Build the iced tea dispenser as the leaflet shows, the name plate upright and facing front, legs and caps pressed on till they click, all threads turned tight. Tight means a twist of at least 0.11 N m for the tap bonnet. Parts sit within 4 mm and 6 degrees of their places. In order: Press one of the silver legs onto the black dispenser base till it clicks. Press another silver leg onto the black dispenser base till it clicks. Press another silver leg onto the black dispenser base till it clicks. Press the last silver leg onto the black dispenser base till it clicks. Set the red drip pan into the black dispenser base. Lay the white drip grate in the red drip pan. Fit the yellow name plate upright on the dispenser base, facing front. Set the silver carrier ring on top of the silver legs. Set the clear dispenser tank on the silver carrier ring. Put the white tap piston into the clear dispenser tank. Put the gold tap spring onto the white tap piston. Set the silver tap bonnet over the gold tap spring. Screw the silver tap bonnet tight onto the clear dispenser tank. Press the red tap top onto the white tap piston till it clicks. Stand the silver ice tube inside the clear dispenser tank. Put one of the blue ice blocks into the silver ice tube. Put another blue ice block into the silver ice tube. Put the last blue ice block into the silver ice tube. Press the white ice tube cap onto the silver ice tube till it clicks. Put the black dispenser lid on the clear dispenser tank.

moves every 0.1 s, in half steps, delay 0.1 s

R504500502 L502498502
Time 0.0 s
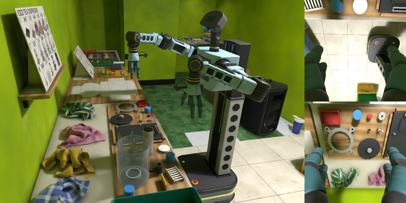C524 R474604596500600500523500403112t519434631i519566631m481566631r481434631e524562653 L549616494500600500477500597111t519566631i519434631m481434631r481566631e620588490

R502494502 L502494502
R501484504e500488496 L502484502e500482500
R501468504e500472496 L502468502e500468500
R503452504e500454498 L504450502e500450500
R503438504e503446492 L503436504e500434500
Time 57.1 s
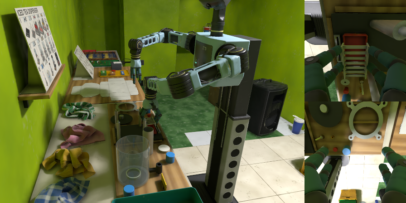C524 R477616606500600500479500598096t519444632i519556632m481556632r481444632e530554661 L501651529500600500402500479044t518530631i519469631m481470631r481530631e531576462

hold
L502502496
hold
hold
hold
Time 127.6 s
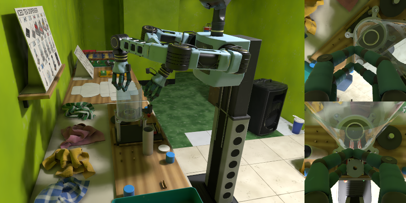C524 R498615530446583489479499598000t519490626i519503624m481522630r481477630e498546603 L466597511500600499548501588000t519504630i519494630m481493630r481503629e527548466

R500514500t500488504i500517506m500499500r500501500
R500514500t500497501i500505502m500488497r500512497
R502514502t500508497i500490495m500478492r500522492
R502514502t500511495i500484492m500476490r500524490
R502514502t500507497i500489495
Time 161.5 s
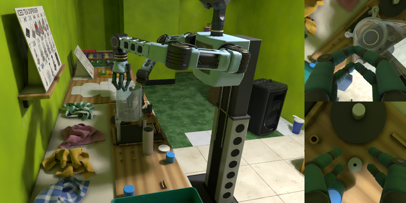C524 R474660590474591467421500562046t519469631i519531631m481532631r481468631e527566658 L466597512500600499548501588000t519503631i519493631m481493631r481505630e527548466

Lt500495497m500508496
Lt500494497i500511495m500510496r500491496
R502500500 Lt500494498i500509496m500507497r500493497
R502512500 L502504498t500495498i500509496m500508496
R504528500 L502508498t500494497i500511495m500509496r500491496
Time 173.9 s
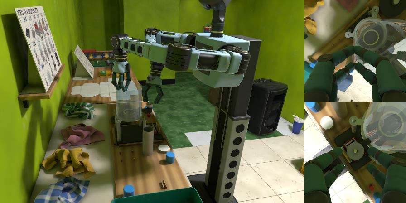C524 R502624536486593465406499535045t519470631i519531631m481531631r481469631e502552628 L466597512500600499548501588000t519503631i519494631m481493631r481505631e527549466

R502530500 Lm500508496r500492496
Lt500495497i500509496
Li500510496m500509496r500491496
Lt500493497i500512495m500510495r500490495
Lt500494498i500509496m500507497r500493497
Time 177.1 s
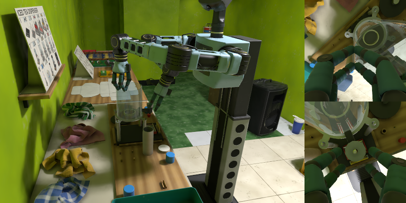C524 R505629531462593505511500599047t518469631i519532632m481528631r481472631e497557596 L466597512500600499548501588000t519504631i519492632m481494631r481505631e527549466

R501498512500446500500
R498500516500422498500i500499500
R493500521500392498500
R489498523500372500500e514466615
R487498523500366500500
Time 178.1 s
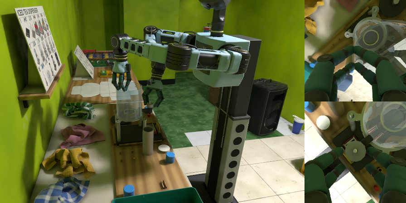C524 R502629536486593466408500539037t518474631i519526632m481527631r481474631e501549625 L466597512500600499548501588000t519503631i519493632m481493631r481505631e527548466

R511500495500546500500t500503498i500492497m500496498r500504498
R515500490500580500500t500508496i500483493m500490495r500510495e484508450
R518500486500606500500t500513494i500475489m500485492r500516492
R519500480500626500500i500477491m500487494r500513494
R517498476500642502500t500517495i500475491m500490496r500510496
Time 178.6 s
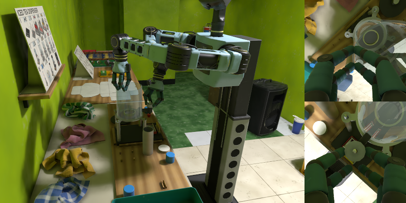C524 R503629536477593471422500563030t518477630i519523631m481511627r481490627e500550620 L466597512500600499548501588000t518503631i519492632m481493631r481505631e527548466

R514498471500652502500r500505498e488542368
R508498469500658502500m500495499e496540369
R502498468500652502500
R499498472500642502500
R495498475500626502500
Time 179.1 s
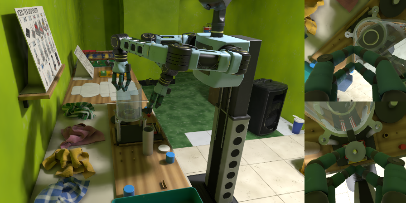C524 R505629531464593505512500599029t518478630i519523631m481506626r481494625e497557597 L466597511500600499548501588000t519502630i519493631m481493631r481505631e527549466

R494498481500610502500
R496498487500578502500
hold
R500498498500518502500
hold
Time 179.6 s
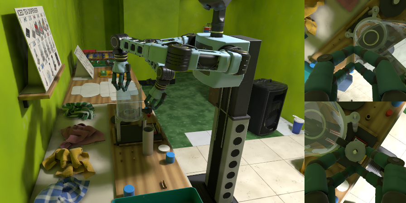C524 R504629528474593527572500569029t518478631i519523631m481506626r481494625e500563585 L466597511500600500548500588000t519503631i519492632m481493631r481505631e527549466

hold
hold
R504498500t500509498i500484495m500497499r500503499
R506498501500494500500t500502500i500497500m500499500r500501500
R510498503500470500500t500498500i500502500m500502500r500498500
R511500509500442500500t500497500i500504500m500504500r500496500
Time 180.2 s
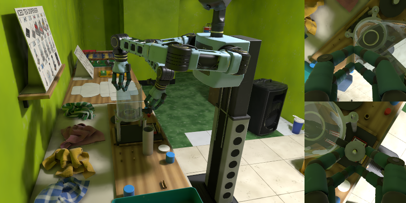C524 R504629528474593528573500568032t518476631i519524632m481507626r481493626e500563585 L466597511500600500548500588000t519503631i519492632m481493631r481505631e527549466

R512500516500412500500t500493500i500508500m500512502r500488502
R509500521500392500500t500491500m500518504r500483504
R509500527500372500500t500496500i500504500m500517504r500484504
R505498529500356500500m500512503r500488503
R500498530500348500500t500502500i500500499m500507501r500492501
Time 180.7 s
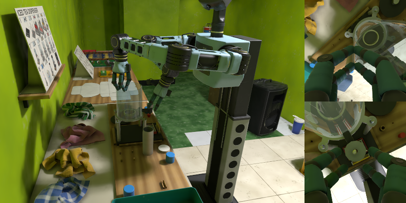C524 R505629531463593506516500599047t518468631i519531632m481524630r481476630e498558593 L466597511500600500548500588000t519503631i519492632m481493631r481505631e527549466

R496498530500344500500m500504501r500495501
R491498527500352500500m500503500e516460629
R487498523500362500500
R486496516500376500500
R485496510498394502500t500506500i500494500m500494500r500506500
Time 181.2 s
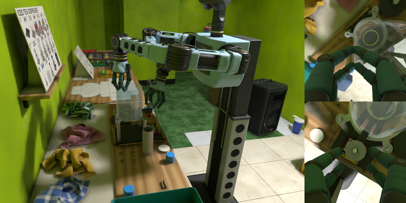C524 R504629535476593472425500566045t518470631i519531631m481530631r481470631e499551617 L466597512500600499548501588000t518503631i519493632m481493631r481505630e527549466

R489498507498428502500t500512500i500488500m500488500r500512500
R496498503498466500500t500512500i500488500m500488500r500512500
R504500499500514500500t500502500i500498500m500495500r500505500
R511500493500554500500t500504498i500491497m500495498r500505498
R516500488502588500500t500510496i500482494m500488495r500512495e481512445
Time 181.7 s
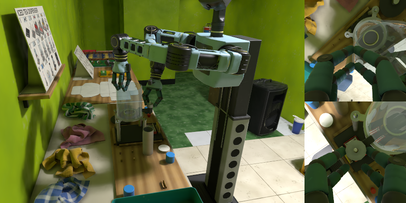C524 R503629536486593465408500539032t518477632i519526632m481519631r481481631e502548625 L466597512500600499548501588000t518503631i519492632m481493631r481505630e527549466

R518500484500610500500t500514494i500477491m500483492r500517492e477516423
R517498480500630500500i500478492m500487494
R515500474500644502500t501517495i500475491m500490496r500510496
R512498471500654502500m500494498
R506498468500656502500
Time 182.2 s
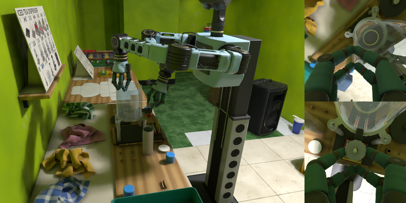C524 R505629533466593487464500593029t518478630i519524631m481506625r481494625e498553610 L466597512500600499548501588000t519502630i519493632m481493631r481505630e527548466

R502498470500650502500
R497498473500638502500e514538405
R495498477500624502500e513528429
R494498483500604502500t500512496i500481494m500495498r500504498
R497498490500570502500t500504499i500493499m500498500r500501500
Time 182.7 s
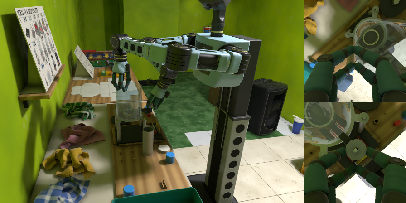C524 R504629529469593521556500583029t519479631i519524631m481506626r481494626e499561589 L466597511500600499548501588000t519503631i519492632m481493631r481505630e527548466

R500498496500532502500t500499500i500501500m500501500r500499500
R505498505500486500500t500497500i500504500m500503500r500497500 Lm500507497
R509500511500448500500t500496500i500506500m500505500r500495500 Lt500495498
R510500517500414500500t500491500i500509500m500517503r500483503 Lt500494498i500511495
R511500522500390500500t500494500i500504500m500518504r500482504
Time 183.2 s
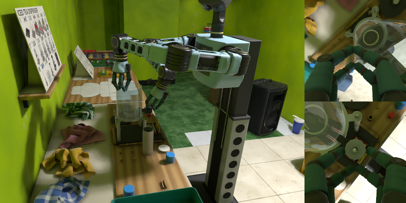C524 R505629528470593523561500579038t519474631i519528631m481511626r481490626e499562586 L466597511500600500548501588000t518503631i519492632m481493631r481505631e527549466

R509500525500370500500t500497500i500501500m500516504r500484504
R507498529500356500500r500490502
R500498530500348500500m500505501
R496498532500344500500e508458634
R491498527500352500500m500502500r500498500e517462627
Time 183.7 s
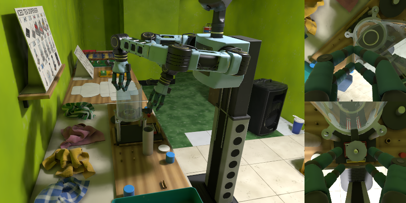C524 R505630533464593491474500597046t519469631i519531631m481529631r481471631e497555602 L466597511500600500548501588000t518503631i519492632m481493631r481505631e527549466

R487498523500362500500e522466614
R486498516498378500500e523470588
R485498510498394500500t500506500i500494500m500494500r500506500e520478565
R487498506498428500500t500512500i500488500m500488500r500511500
R494498501498466502500t500512500i500488500m500488500r500511500
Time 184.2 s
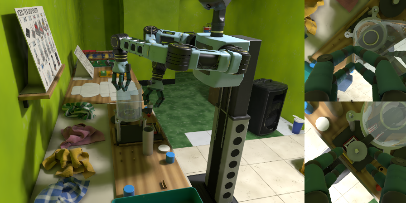C524 R503629536483593467412500547043t519471631i519530631m481529631r481471631e501549623 L466597512500600499548501588000t518503631i519492632m481493631r481505631e527549466

R504498499500514502500t500503500i500498499m500498500r500502500
R511498493500552500500t500503498i500493497m500497498r500503498
R517500490500586500500t500509496i500484494m500489495r500511496
R518500484500610500500t500514494i500477491m500482492r500518492e480524421
R519498480500630500500t500513495i500478492m500485494r500515494e479526393
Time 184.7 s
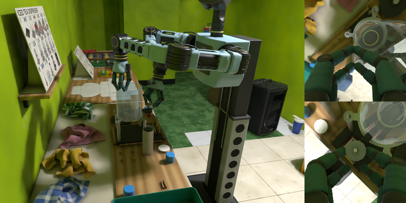C524 R503629536480593469415500553030t519478631i519524631m481517629r481482629e500550622 L466597512500600499548501588000t518503631i519492632m481493631r481505631e527549466

R515498474500644502500t500516495i500475491m500489496r500511496
R512498471500654502500m500494499r500506499
R508498469500656502500
R504498470500650502500t500515495m500495498
R499498474500638502500
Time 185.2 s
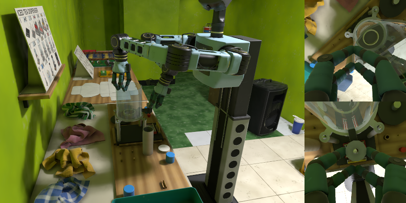C524 R505630532463593499495500600029t519479630i519524631m481506626r481493626e497556600 L466597512500600499548501588000t518502631i519493632m481493631r481505631e527549466

R497498477500624502500 L502502500
R494498483500606502500
R497498490500572502500 Lt500496498i500510496m500507497
R499498496500540502500
Lt500494497i500512495m500509496r500491496
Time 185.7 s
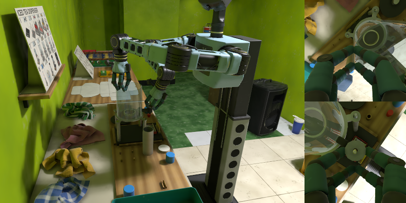C524 R504629528474593527572500570029t519478631i519523631m481506626r481494626e499563586 L466597511500600500548500588000t518503631i519492632m481493631r481505631e527549466

Lt500493496i500515493m500511495r500489495
Lt500492496i500516493m500512494r500488494
Lt500491496i500517492m500513494r500487494
Rt500512496i500482494m500496498r500504498 Lt500493497i500512494m500509496r500491496
R504498502500498500500t500504499i500494498m500499499r500501499 Lt500494498i500510496m500507497r500493497
R504498502500492500500t500499500i500501500m500501500r500499500
R505498507500468500500t500497500i500503500m500503500r500497500
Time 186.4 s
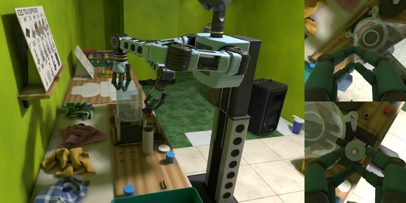C524 R504629528475593528575500567030t519477631i519523631m481506626r481493626e500564585 L466597511500600500548500588000t518504631i519492632m481493631r481505631e527549466

R509500511500442500500t500496500i500505500m500505501r500495501 Lt500495497i500511495
R512500516500412500500t500491500i500510500m500517503r500483503 Lr500493497
R511500522500390500500i500506500m500519504r500482504 Lt500494497i500512494m500509496r500491496
R509500525500370500500t500498500i500502500m500516503r500484503 Li500511495m500507497r500494497
R504498531500356500500m500510502e491456602 Lt500495498
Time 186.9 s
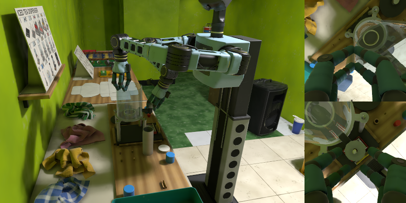C524 R505630529466593516542500591047t519468631i519531631m481520629r481480629e498561590 L466597511500600500548500588000t518504631i519492632m481494630r481504630e527549466

R500498532500348500500r500495501e497450625
R496498532500346500500
R491498527500352500500m500502500r500498500
R487498521500362500500 Lt500493498
R484498514500376500500r500499500
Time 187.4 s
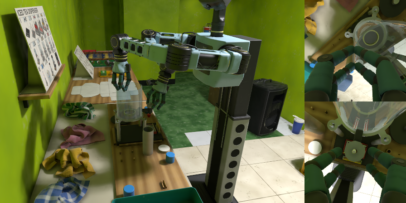C524 R505630534469593480446500584045t519469631i519531631m481530631r481470631e498552613 L466597511500600499548501588000t518504631i519492632m481494631r481505631e527548466

R485498510498394500500t500506500i500494500m500494500r500506500 Li500509496
R489498507498428500500t500512500i500488500m500488500r500512500
R494498501498466502500t500512500i500488500
R504498499500514500500t500505500i500495500m500495500r500505500
R511498493500554500500t500502498i500493497m500496498r500504498e492504471
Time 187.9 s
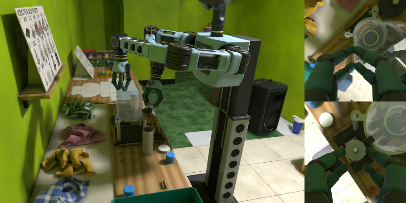C524 R503630536488593465406500534031t519477631i519525632m481521631r481479631e502549625 L466597512500600499548501588000t518503631i519492632m481493631r481505631e527548466

R515500490500586500500t500508497i500485495m500490496r500510496
R518500484500610500500t500512495i500480492m500485493r500515493
R519498480500630500500t500513495i500479492m500486494r500514494
R515498474500644502500 Lt501496498m500507497r500493497
R512498469500654502500m500497499r500503499e488538368
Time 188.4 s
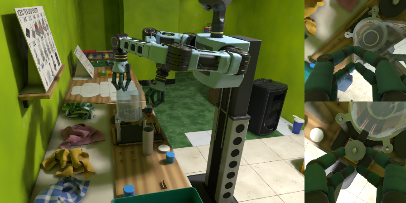C524 R505630535472593477437500578029t518477630i519523631m481507625r481493625e499552615 L466597512500600499548501588000t518503631i519492632m481493631r481505631e527549466

R506498468500656502500 Lt500494497
R502498470500650502500
R499498474500638502500
R497496477500624502500
R494496483500606502500t500509497i500484495
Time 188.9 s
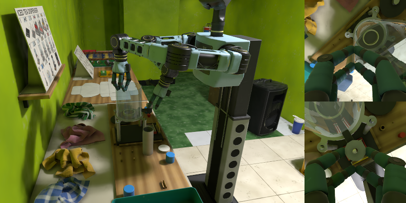C524 R505630530466593513534500594029t518478630i519523631m481507625r481493625e498560592 L466597511500600499548501588000t518503631i519492632m481493631r481505631e527548466

R495498489500570502500t500503499i500495499m500499500r500501500
R500498496500532502500t500499500i500501500m500501500r500499500
R505498505500486502500t500498500i500504500m500503500r500497500
R509498509500446502500t500496500i500505500m500505500r500495500
R510498515500414500500t500492500i500507500m500516503r500484503
